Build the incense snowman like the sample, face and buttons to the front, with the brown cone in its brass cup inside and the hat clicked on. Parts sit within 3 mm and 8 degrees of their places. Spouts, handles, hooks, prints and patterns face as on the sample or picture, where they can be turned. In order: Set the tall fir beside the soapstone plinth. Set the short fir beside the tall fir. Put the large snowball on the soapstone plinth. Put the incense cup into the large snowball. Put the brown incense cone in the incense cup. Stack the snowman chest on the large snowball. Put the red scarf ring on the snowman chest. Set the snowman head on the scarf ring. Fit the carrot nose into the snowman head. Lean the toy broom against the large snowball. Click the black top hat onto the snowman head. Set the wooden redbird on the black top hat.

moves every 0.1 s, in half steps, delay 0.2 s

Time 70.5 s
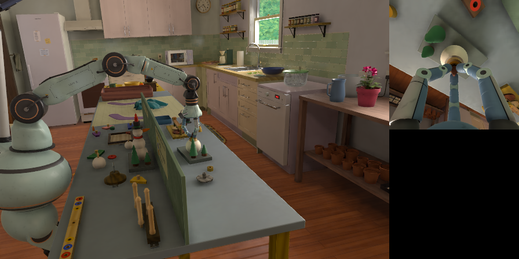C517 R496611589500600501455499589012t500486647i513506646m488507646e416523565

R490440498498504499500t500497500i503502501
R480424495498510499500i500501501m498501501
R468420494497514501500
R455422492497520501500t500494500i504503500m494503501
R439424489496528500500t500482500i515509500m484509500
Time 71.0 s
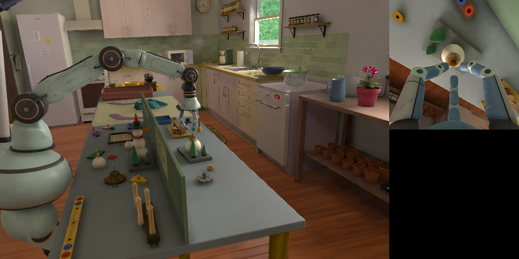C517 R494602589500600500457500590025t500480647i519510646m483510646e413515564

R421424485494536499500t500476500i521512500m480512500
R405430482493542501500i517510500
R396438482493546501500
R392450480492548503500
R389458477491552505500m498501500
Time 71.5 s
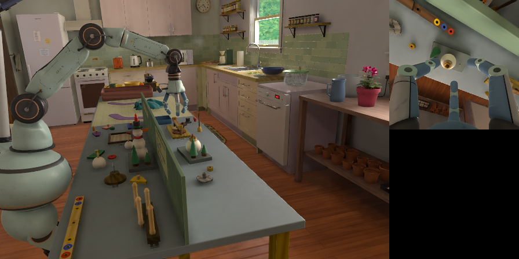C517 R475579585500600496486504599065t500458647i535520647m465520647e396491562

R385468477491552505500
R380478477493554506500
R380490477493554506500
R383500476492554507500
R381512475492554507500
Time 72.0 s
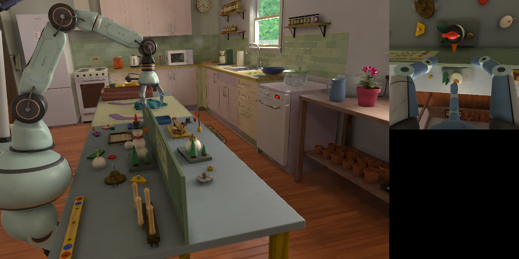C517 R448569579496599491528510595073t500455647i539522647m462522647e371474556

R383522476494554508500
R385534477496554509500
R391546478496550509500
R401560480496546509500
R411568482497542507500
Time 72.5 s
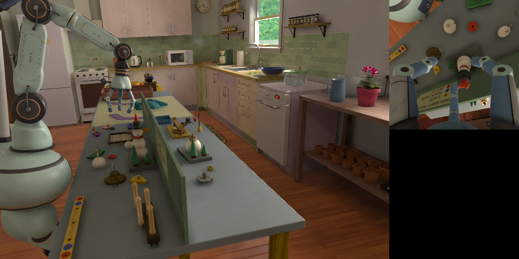C517 R412573571485598490574518565073t500455647i539522647m462522647e352467549

R427574486499534506500
R446576488500524504500
R464578492498516504500
R474578494499512502500
R484580497502508501500
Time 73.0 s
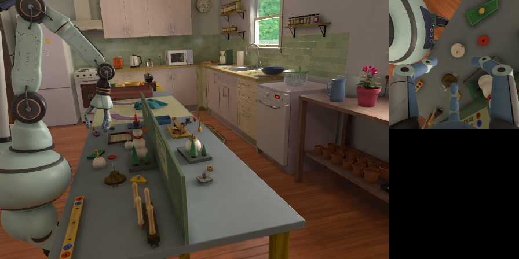C517 R390592566476597495591524535073t500455647i539522647m462522647e350466548

R490576498502504501500
R496560500500502500500
R500540500
R500520500
hold
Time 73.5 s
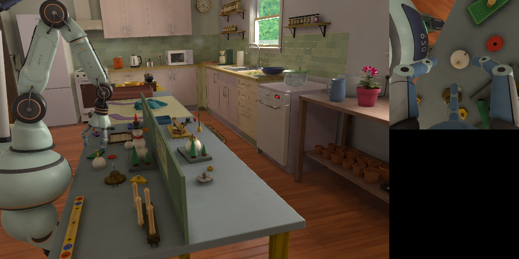C517 R385612565474597496592526529073t500455647i539522647m462522647e367472556

hold
hold
R500512500
R500528500
R500542500
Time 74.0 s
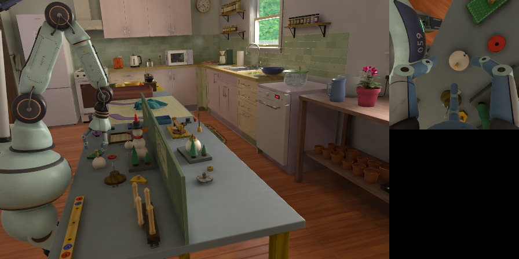C517 R385615565475597496593525528073t500455647i539522647m462522647e370474557

R500552500
R500556500
R500552500t500501500i499499500m501499500
R500540500t500505499i494496499m506496499
R500528500t500501500i499499500m501499500
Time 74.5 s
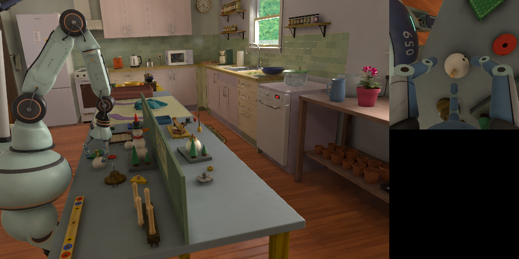C517 R385625565475597496592525528073t500455647i539522647m462522647e382481563

R500514500t500507499i492496499m508496499
Rt500499500i501501500m498501500
hold
Rt500504500i496498500m504498500
Rt500511500
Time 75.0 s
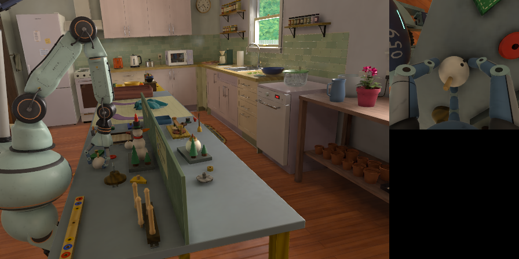C517 R385633565475597496592525529062t500460646i533519646m467519646e388487566

Rt500503500i497498500m504498500
Rt500509497i487492496m513492496
Rt500517494i475485490m524485490
Rt500525491i469482485m531482485
hold
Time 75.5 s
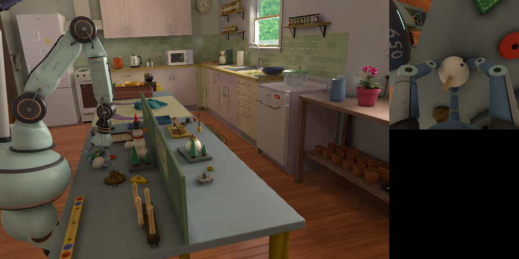C517 R385633565475597496593525528056t500464646i531518646m469518646e388487566

Rm530484486
Rt500523491
hold
hold
R500482500
R500462500
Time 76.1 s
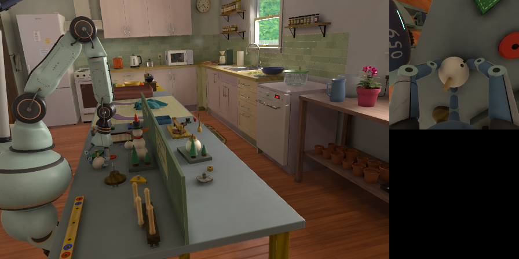C517 R385633565475597496593525528054t500465646i530518646m469517646e388487566

R500440500
R500424500
R500416500
R500414500
R504416500
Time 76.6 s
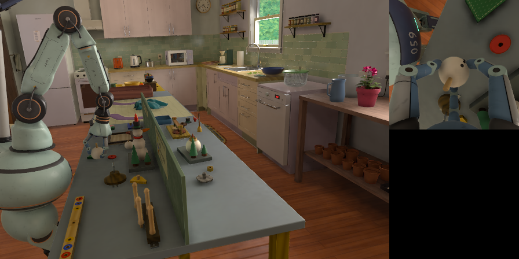C517 R385619565475597497593525529054t500465646i530518646m469517646e376477560

R509416500499504502500
R516418503499506502500
R524418505500508500500
R534422507500512500500
R547422509499516502500
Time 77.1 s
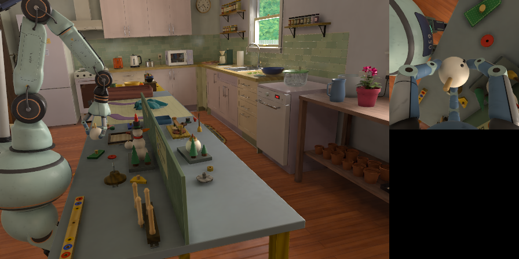C517 R388595566475597497593525526054t500465646i530518646m469517646e353467550

R567422514499522502500
R583424517499528502500
R594432520500534500500
R603442520500536500500
R611454521500538500500
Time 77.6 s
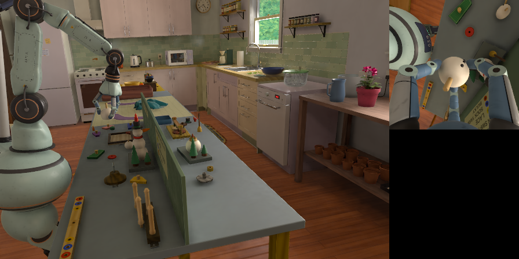C517 R404574569475597502597525506054t500465646i530518646m469517646e349466547

R615464523500538500500
R617472524500540500500
R618482522500542500500
R620494523501542498500
R620504523501542498500t500522492m530485486
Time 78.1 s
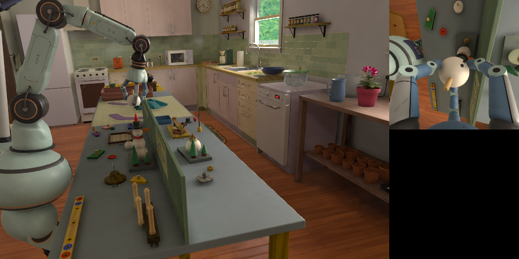C517 R435562576476597511592526471054t500465646i530518646m469517646e367471551

R619516525501542498500
R615526523501540498500
R613538522501540498500
R611548521501538498500
R603562520501536498500
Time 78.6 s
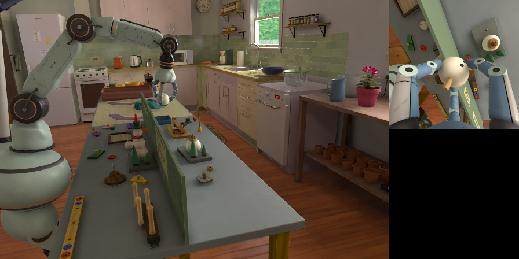C517 R463564582481597518577526441054t500465646i530517646m470518646e392486554

R591574518501532498500
R572578516501526498500
R554578512501520498500
R538582509502514496500
R528584506501510498500
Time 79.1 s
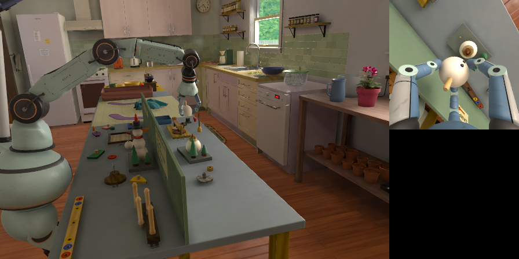C517 R490583587487596523553526420054t500465646i530517646m470518646e412509556

R518582504501506498500
R510578502
R504560500
R502540501
R500520500
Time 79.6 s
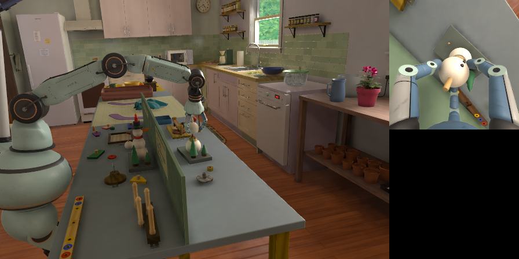C517 R496605589490596525548526416054t500465646i530517646m470518646e419523557

hold
hold
hold
hold
R500502500500502500500
R500508500
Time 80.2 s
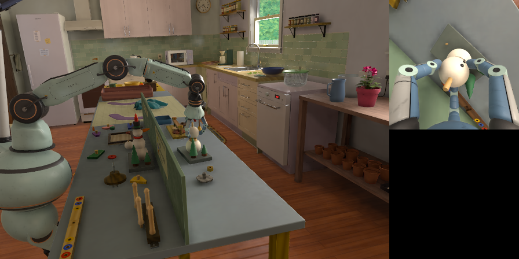C517 R496608589490596525548526416054t500465646i530517646m470518646e420525557

R500510500
R500512500
R500510500500502500500
R498510499
R498510499
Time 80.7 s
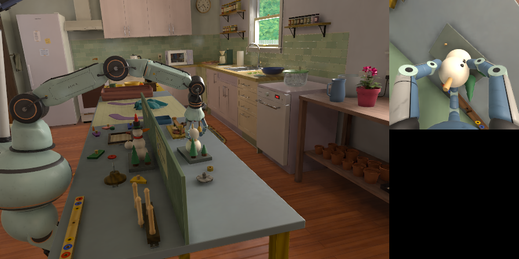C517 R496611589490596525547526416054t500465646i530517646m470518646e420526557

R500510500
R502510501
R500510500
R500508500
hold
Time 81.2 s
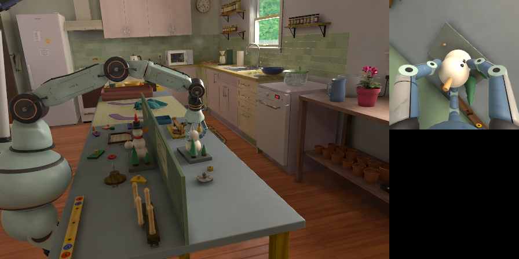C517 R496613589491596525547526416054t500465646i530517646m470518646e420527557

hold
R500500500
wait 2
Ri470484485m530484485
Rt500516495i478488491m522488491
R500502500t500505499i493496498m507496498
Rt500499500i501500500m499501500
Rt500497500i503501500m497502500
Rt500495500i505503500m495503500
Rt500493500i506503500m495503500
R500502500t500495500
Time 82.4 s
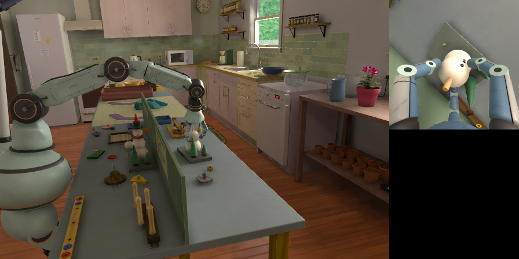C517 R496614589491596525547526416058t500463646i532519646m468519646e420527557

Rt500498501i502501501
hold
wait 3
R500496500
R500484500
R500470500
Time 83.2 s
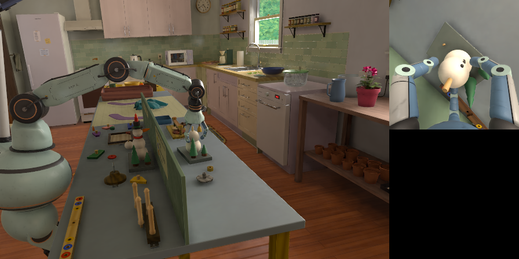C517 R496614589491596525547526416069t500457647i537521647m463521646e421527557

R500456500
R500450500
R500458500
R500472500
R500488500
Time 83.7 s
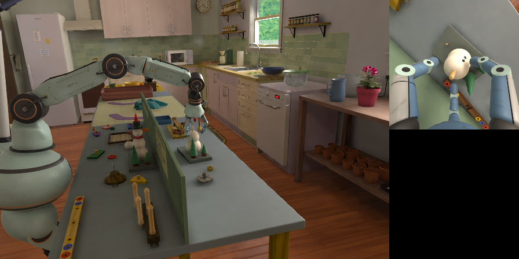C517 R496605589491596525547526416069t500457647i537521647m463521646e419523557

hold
R500500500
hold
Rt500499500i501501500m499501501
Rt500493501i506504501m494504502
Rt500480503i517510502m483510503
Rt500468501i526515501m473515501
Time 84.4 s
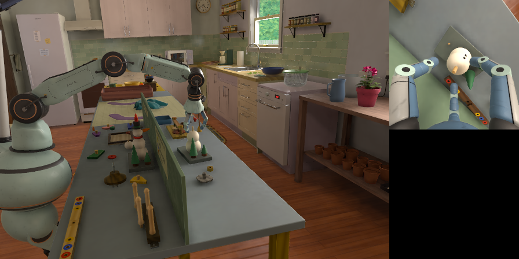C517 R496601589491596525547526416070t500457647i537521647m463521646e418522557

Rt500470499i527515499m472516498
Rt500482498i520511497m481511497
Rt500489498
Rt500494498
hold
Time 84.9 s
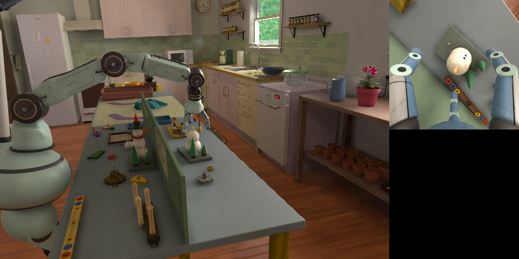C517 R496601589491596525547526416139t500422648i567538648m432539647e419522557

Rt500500499
R500496500t500501500
R497480501
R493462501
R482442500497500501500
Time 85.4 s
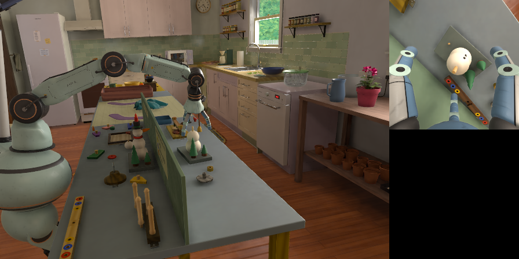C517 R496601589491596525547526416142t500418646i571541646m429541647e418522557

R471428502
R454430503496500498500
R441436503496500498500t500507500i493496500m506496500
R432446503495500497500t500513500i489494500m511494500
R428454504494498499500t500512500i489494500m510494500
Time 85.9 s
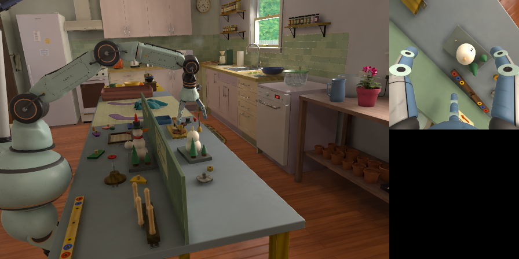C517 R490586589491597523547525415142t500418646i571541646m429541647e411508557

R423460504494498499500t500509500i490495500m509495500
R420466502494500499500t500506500i490494500m510494500
R416472505494500499500t500505500i490494500m510494500
R416478505494500499500t500505500i490494500m510495500
R416486505494500499500t500507500i490494500m510494500
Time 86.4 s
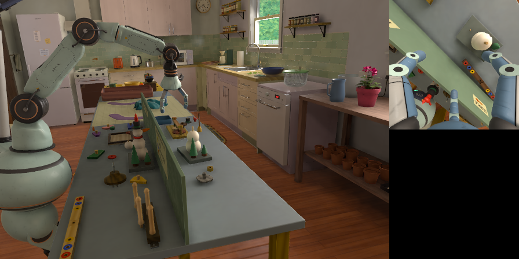C517 R469573590494598518548519414115t500433647i556532647m443533647e392487557

R414492504494500499500t500508500i490494500m510494500
R414498504494500499500t500508500i490494498m510494499
R414504504494500499500t500509500i490494494m510494495
R414512504494500499500t500509500i490494490m510494491
R416518505494500499500t500509500i495497494m508495491
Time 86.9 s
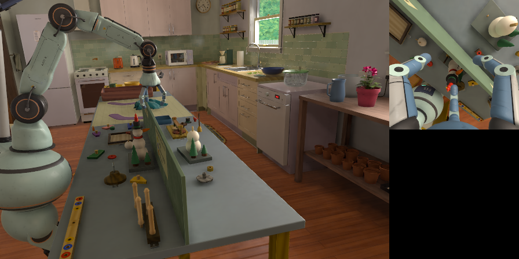C517 R446570590496599513548513413085t500444647i541524646m458524647e372474556

R419524504496500500500t500511495i496498494m504498494
R420530505496500498500t500512491i497498496m503498495
R420534505495500497500t500512489
R423538504494500499500t500507497i496498498m504498497
R428546504496500500500t500502502i494497497m506497497
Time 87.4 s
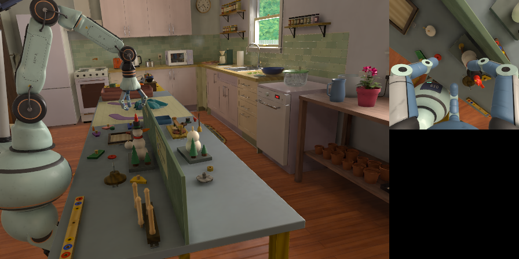C517 R423576591498600508548508413058t500459643i530517636m470517636e357468553

R432554503496500500500t500499501i500500499m500500499
R439560502496500498500t500501495m499501500
R445564503496500498500i503502501m497502501
R451570501t500501497
R460574501497500501500t500500499
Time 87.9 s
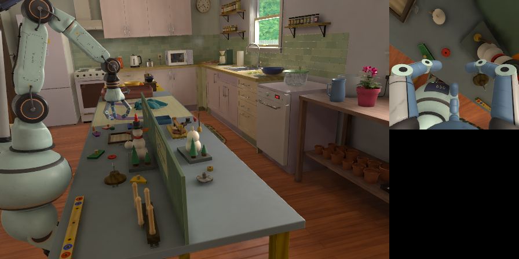C517 R403589592500600503548503412048t500466638i527515633m473516633e352467552

R471578502
R479582503
R484584501501500498500
R491584500
R496584500500500500500
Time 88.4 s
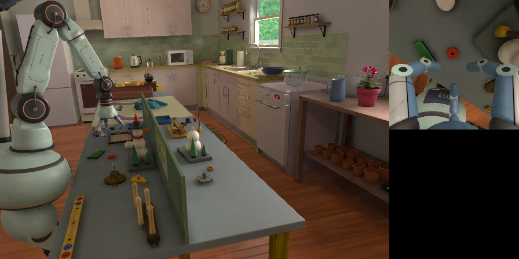C517 R393611592500600500548501412050t500467634i528516634m472517634e362472563

R500576500
R502558501
R500538500
R498516499
hold
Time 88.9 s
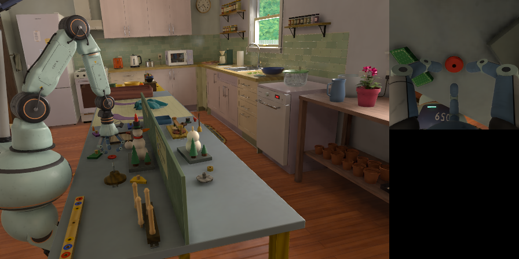C517 R392632592500600500548500412050t500467634i528516634m472517634e376485577

R500500500
hold
R500502500
R501512498
R501524498
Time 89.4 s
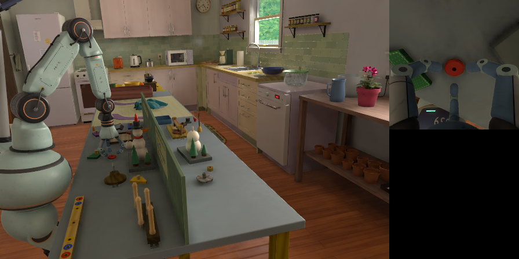C517 R392634592500600500548500412050t500467634i528516634m472517634e377486579

R500526500
R498522499
hold
Rt500507499i494497499m506496499
R500504500t500501499i498499499m502499499
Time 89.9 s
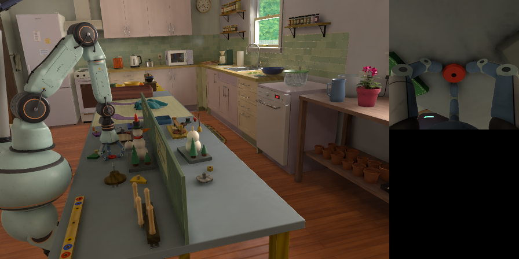C517 R392639592500600500548500412050t500467634i528516634m472517634e381491582

Rt500503499i496498498m504498498
R500504500t500504497i494496496m506496496
Rt500505497i493496496m507496496
hold
Rt500506499i493496498m507496498
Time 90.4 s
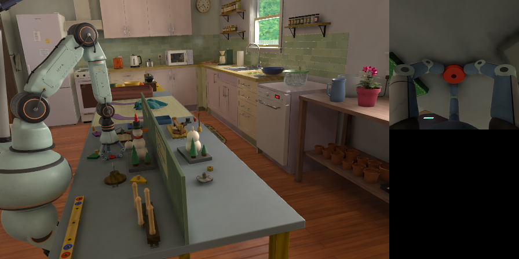C517 R392640592500600500548500412040t500471632i524514631m476514631e381491582

hold
hold
hold
R500498500
R500484500
R500464500
